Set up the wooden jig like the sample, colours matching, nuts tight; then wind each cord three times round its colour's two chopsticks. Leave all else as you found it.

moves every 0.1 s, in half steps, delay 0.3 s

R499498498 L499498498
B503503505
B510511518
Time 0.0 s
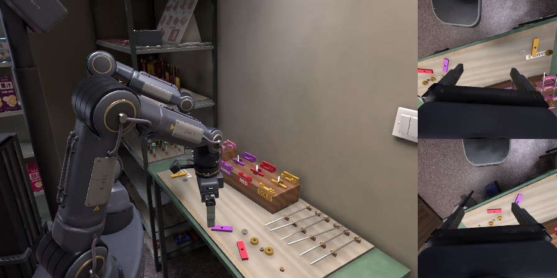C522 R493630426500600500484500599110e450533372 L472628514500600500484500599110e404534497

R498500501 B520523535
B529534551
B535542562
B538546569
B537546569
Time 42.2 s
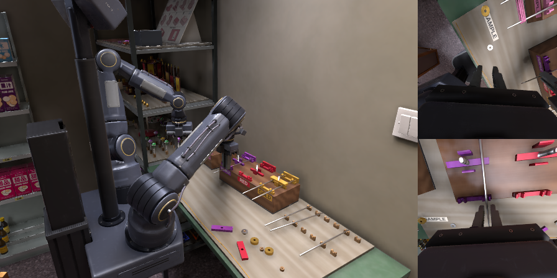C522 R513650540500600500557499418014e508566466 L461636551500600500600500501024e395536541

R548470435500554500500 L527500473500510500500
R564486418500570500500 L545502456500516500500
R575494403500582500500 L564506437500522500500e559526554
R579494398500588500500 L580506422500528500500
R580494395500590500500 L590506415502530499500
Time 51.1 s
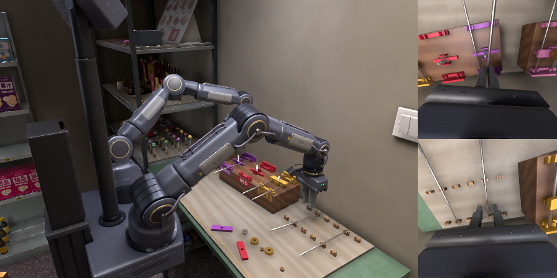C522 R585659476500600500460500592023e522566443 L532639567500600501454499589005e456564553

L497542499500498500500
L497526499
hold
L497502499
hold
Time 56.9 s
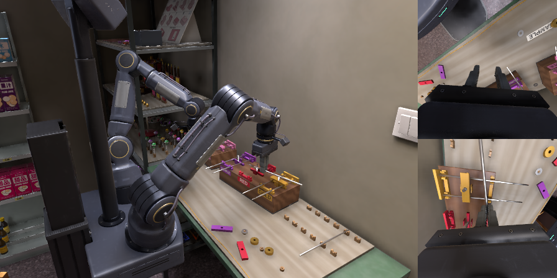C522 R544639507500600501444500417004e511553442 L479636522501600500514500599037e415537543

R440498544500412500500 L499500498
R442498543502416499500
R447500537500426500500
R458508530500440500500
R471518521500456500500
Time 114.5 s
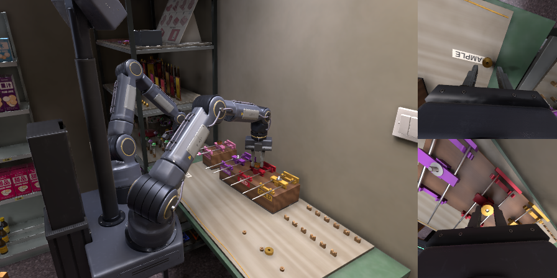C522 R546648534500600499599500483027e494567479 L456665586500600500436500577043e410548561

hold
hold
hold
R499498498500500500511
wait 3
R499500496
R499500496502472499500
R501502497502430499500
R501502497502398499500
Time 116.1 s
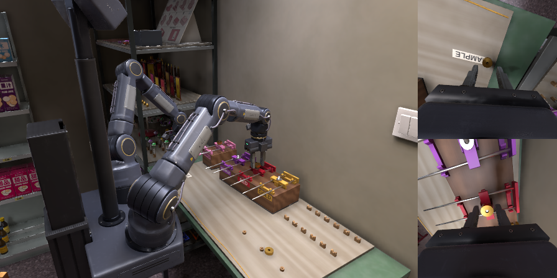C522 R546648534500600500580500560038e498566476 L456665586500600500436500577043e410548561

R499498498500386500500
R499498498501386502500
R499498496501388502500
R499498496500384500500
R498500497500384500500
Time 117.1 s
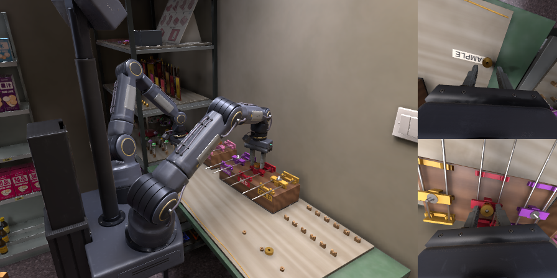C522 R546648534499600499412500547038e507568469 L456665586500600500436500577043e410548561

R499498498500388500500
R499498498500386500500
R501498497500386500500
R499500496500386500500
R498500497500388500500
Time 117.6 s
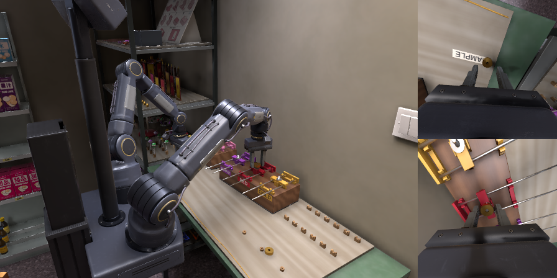C522 R546648534500600499413499451038e511570466 L456665586500600500436500577043e410548561

R499498498501386502500
R499498498501414502500
R501498497500458500500
hold
R499498498500498500462
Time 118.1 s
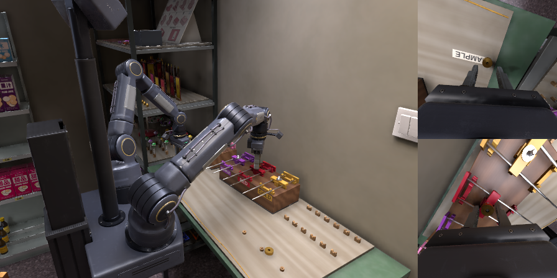C522 R546648534500600499489499401038e515572464 L456665586500600500436500577043e410548561

hold
hold
hold
hold
hold
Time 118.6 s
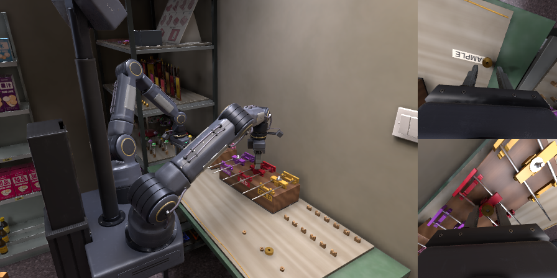C522 R546648534500600498494498400028e515573464 L456665586500600500436500577043e410548561

hold
R499498498502528499500
R499498498502570499500
R499498498500600500500
R499500498499608498500
R499500498501612497500
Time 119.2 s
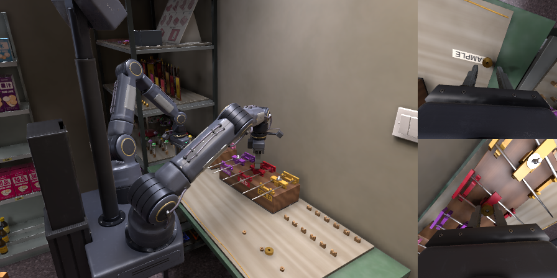C522 R546648534500600498464498407028e514572465 L456665586500600500436500577043e410548561

R499500498499608498500
R499500498499608498500
R499500498499610498500
R499500498499610498500
R499500498499612498500
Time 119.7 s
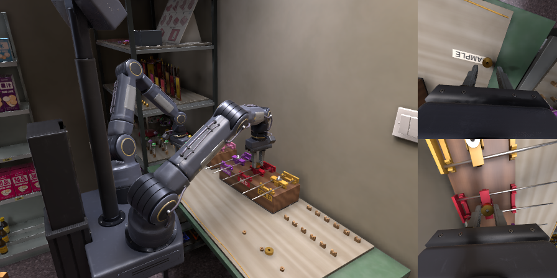C522 R546648534499600499403498476028e511570467 L456665586500600500436500577043e410548561

R499500498499610498500
R499500498499610498500
R499500498499612498500
R499500498499612498500
R499500498499610498500
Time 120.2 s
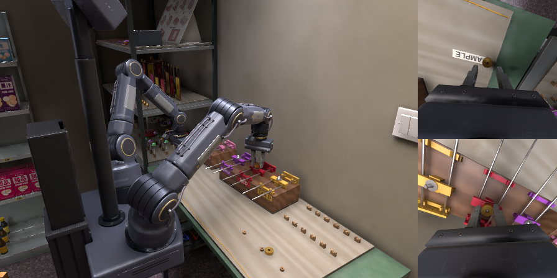C522 R546648534498600500420498559028e507568469 L456665586500600500436500577043e410548561

R499500498497610499500
R499500498497610499500
R499500498497610499500
R499500498497612499500
R499500498497612499500
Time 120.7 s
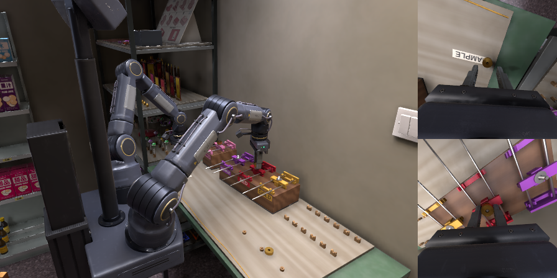C522 R546648534499600501504499600028e502566472 L456665586500600500436500577043e410548561

R499500498497612499500
R499500498497610499500
R499500498497610499500
R499500498498612501500
R499500498498610501500
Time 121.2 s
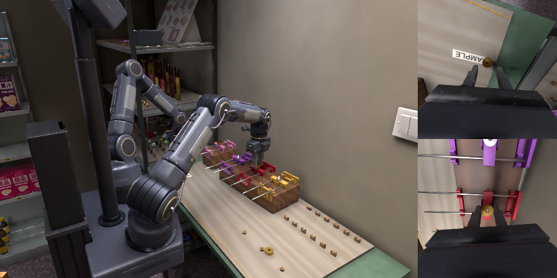C522 R546648534501600501585499553028e497565476 L456665586500600500436500577043e410548561

R499500498498610501500
R499500498498584501500
R499500498498540501500
hold
hold
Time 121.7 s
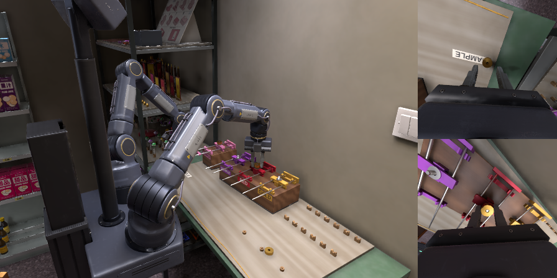C522 R546648534501600500594499465028e492567480 L456665586500600500436500577043e410548561

R499498498500500500500
hold
hold
hold
hold
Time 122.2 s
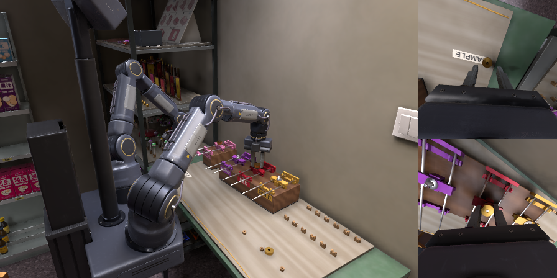C522 R546648534501600499591499460028e492567481 L456665586500600500436500577043e410548561

R499498498500500500500
hold
hold
hold
R499498498500498500510
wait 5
R499500496500486500500
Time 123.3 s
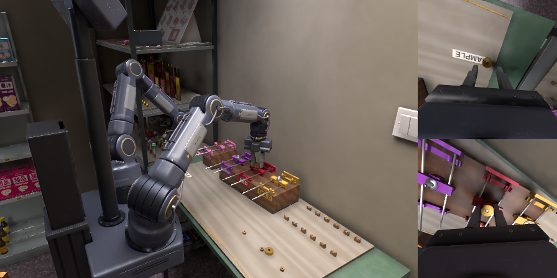C522 R546648534501600500591499459036e492567481 L456665586500600500436500577043e410548561

R499500496500446500500
R499500496499410503500
R501498497498392501500
R501498497498390501500
R498498497500392500500
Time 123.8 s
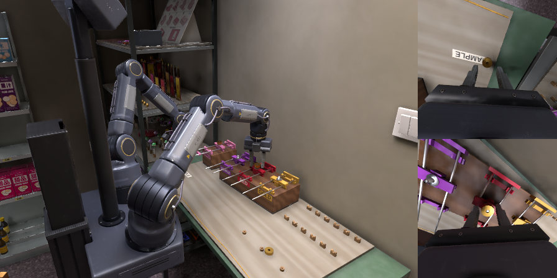C522 R546648534501600499598499482038e494566479 L456665586500600500436500577043e410548561

R499498496500390500500
R499498498498390501500
R499498498498392501500
R499500498498390501500
R499498496498390501500
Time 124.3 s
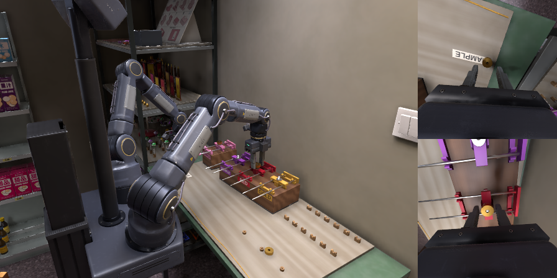C522 R546648534501600499570499571038e498566475 L456665586500600500436500577043e410548561

R498498497498390501500
R499498498500390500500
R501500497498392501500
R501498497498390501500
R499498496498392501500
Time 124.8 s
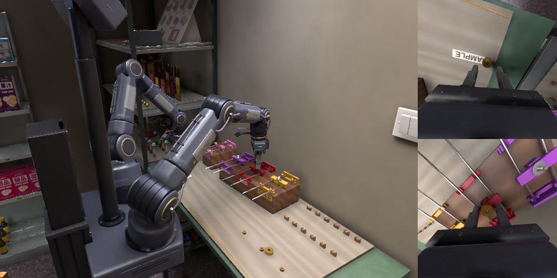C522 R546648534502600499472501596038e503566472 L456665586500600500436500577043e410548561

R498498497498390501500
R498500497498392501500
R499500498498388501500
R501498497500390500500
R499498498501392502500
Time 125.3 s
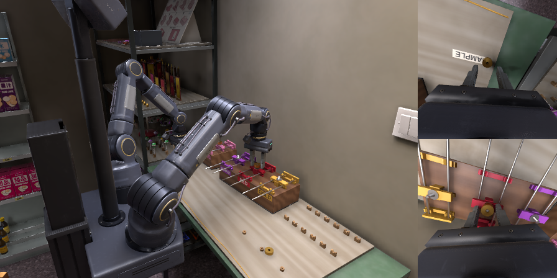C522 R546648534502600499409502540038e507568469 L456665586500600500436500577043e410548561

R499498498498390501500
R499498498498390501500
R501498497500390500500
R499500496500392500500
R498500497500392500500
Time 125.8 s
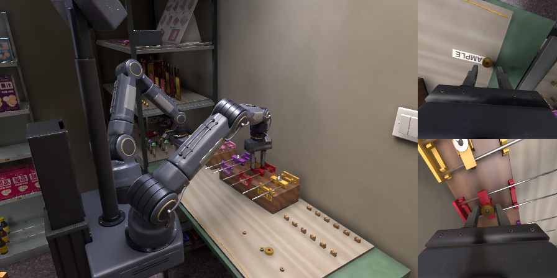C522 R546648534502600499415501447038e511570466 L456665586500600500436500577043e410548561

R498498497498404501500
R501498497500442500500
R501498497500478500500
hold
R499498498500500500462
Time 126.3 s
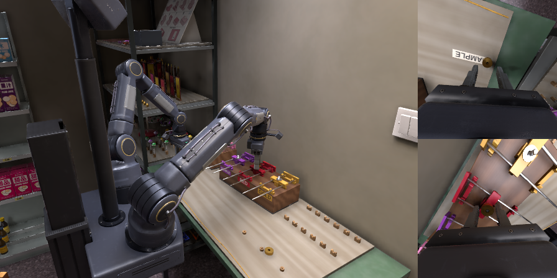C522 R546648534501600500489500401038e515572464 L456665586500600500436500577043e410548561

hold
hold
R498498497
hold
hold
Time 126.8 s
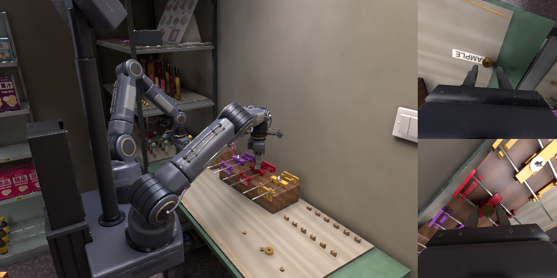C522 R546648534501600500493500400028e515572464 L456665586500600500436500577043e410548561

R499498498502514499500
R499498498502552499500
R499498498502590499500
R499498498502608499500
R499498498502608499500
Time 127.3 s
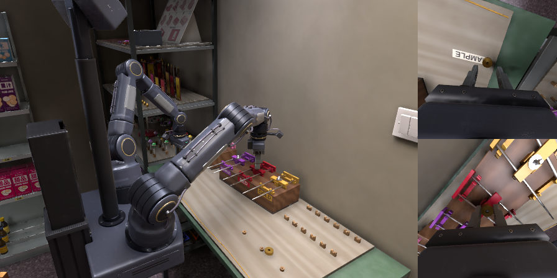C522 R546648534501600499478500402027e514571464 L456665586500600500436500577043e410548561

R499498498502610496500
R499498498502610496500
R499498498502610496500
R499498498502610496500
R499498498502610496500
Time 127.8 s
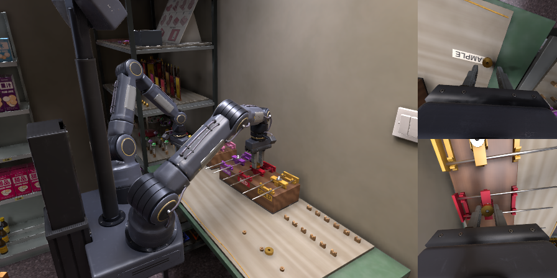C522 R546648534500600499407500462027e510569467 L456665586500600500436500577043e410548561

R499498498501608494500
R499498498499610496500
R499498498499610496500
R499498498499612496500
R501498497499610496500
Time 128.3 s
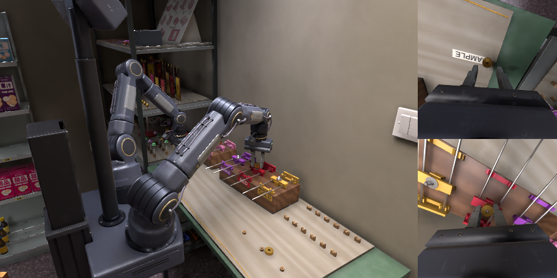C522 R546648534500600500416500555027e506567470 L456665586500600500436500577043e410548561

R501498497498608497500
R501498497499612498500
R501498497499610498500
R501498497499610498500
R501498497499610498500
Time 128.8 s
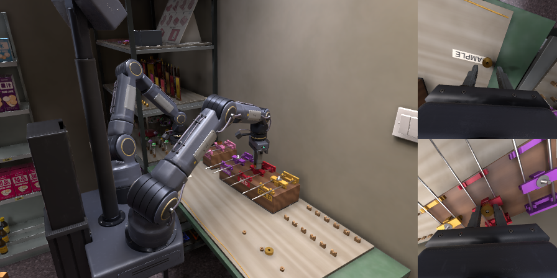C522 R546649534500600500499500600027e501566473 L456665586500600500436500577043e410548561

R501498497499610498500
R501498497501608497500
R501498497501612497500
R501498497501610497500
R499498498501608497500
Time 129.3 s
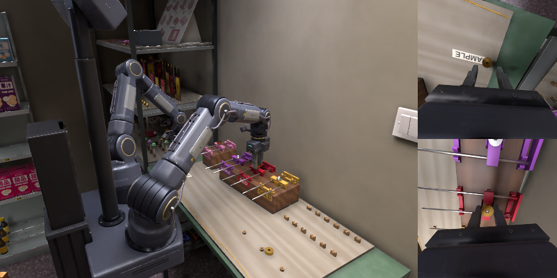C522 R546649534500600499582500557027e497566477 L456665586500600500436500577043e410548561

R499498498501610497500
R499498498501598497500
R499498498501560497500
hold
hold
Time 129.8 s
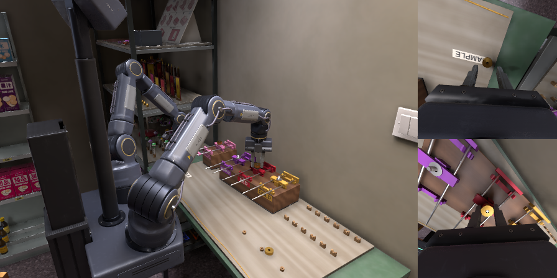C522 R546649534500600500593500462027e493567480 L456665586500600500436500577043e410548561

R499498498501500497510
hold
hold
hold
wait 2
R501498494499498498500
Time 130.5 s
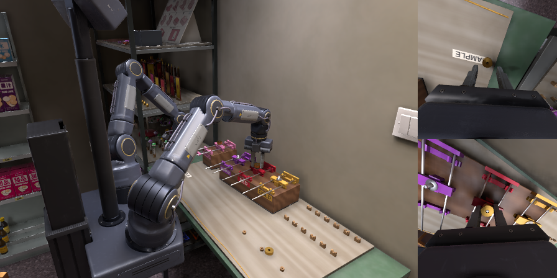C522 R546649534500600500591500458033e492567481 L456665586500600500436500577043e410548561

R499498496500468500500
R499500498500428500500
R501500497500400500500
R501498497500390500500
R498498497501390502500
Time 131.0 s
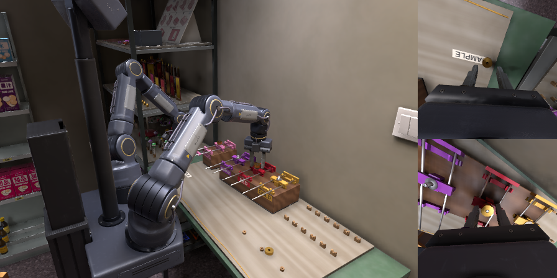C522 R546649534501600500598499480037e493567480 L456665586500600500436500577043e410548561

R498498497501390502500
R501498497501388502500
R501498497502392499500
R499500498502390499500
R498498497500392500500
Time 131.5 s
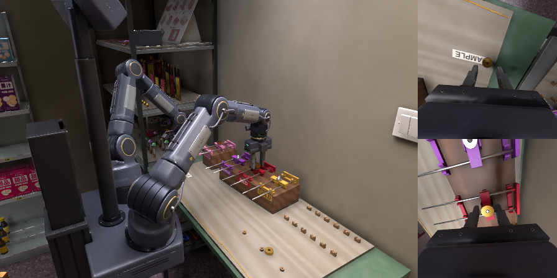C522 R546649534500600500572500570037e498566476 L456665586500600500436500577043e410548561

R498498497501392502500
R498498497501390502500
R498498497500388500500
R499498498500390500500
R499498498500390500500
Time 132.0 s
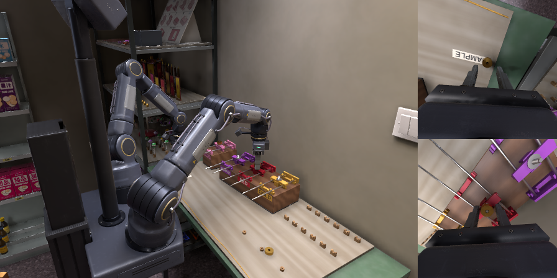C522 R546649534499600501483499599037e503566472 L456665586500600500436500577043e410548561

R499500496500392500500
R499500496500390500500
R498498497501388502500
R499498498501388502500
R501498497500392500500
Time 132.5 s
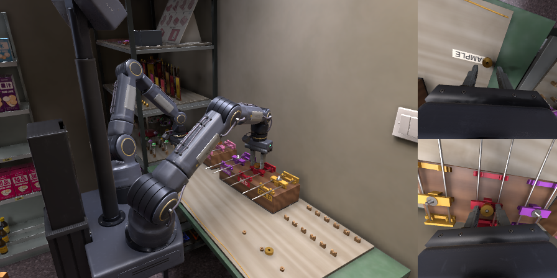C522 R546649534499600500414499551037e507568469 L456665586500600500436500577043e410548561

R501500497500390500500
R499498498502388499500
R499498496503390501500
R499498496500390500500
R501498497500390500500
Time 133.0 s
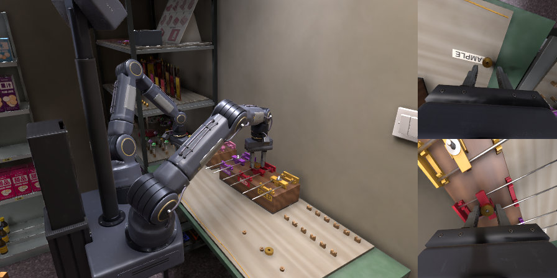C522 R546649534499600499410498457037e511570467 L456665586500600500436500577043e410548561

R499500498500390500500
R498500497500422500500
R498500497500464500500
hold
R501498497501500502463
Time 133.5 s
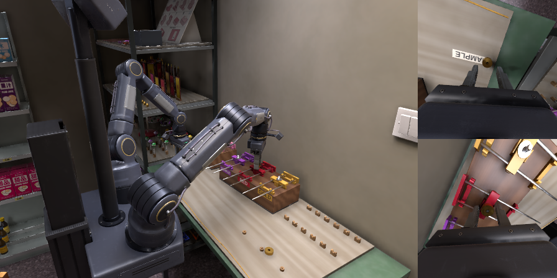C522 R546649534500600498483498401037e514572465 L456665586500600500436500577043e410548561

R499498498
hold
hold
hold
hold
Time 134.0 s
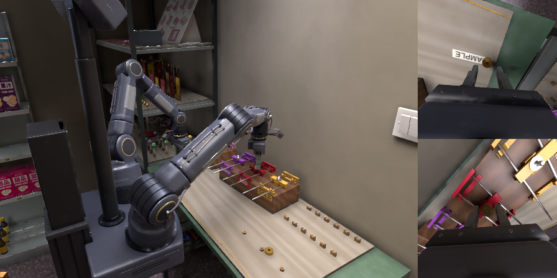C522 R546649534499600498492498400037e514573465 L456665586500600500436500577043e410548561

R499498498502502499500
R499498498502532499500
R499498498499574498500
R499498498499602498500
R499498498499608498500
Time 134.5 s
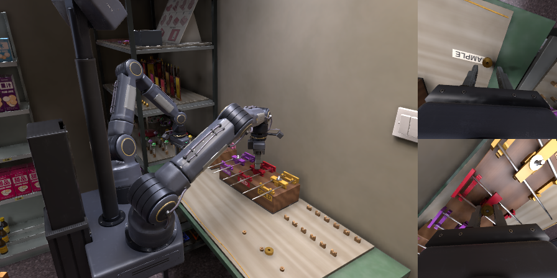C522 R546649534499600498484498401027e514572465 L456665586500600500436500577043e410548561

R499498498499608498500
R498498497499610498500
R498498497499610498500
R499498498499612498500
R499498498497610499500
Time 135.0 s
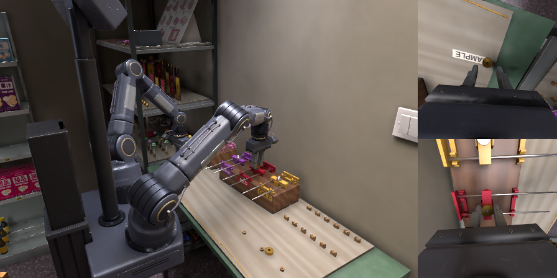C522 R546649534498600499411498454027e511570467 L456665586500600500436500577043e410548561

R499498498497610499500
R499498498500610500500
R499498498500610500500
R499498498500610500500
R499498498500612500500
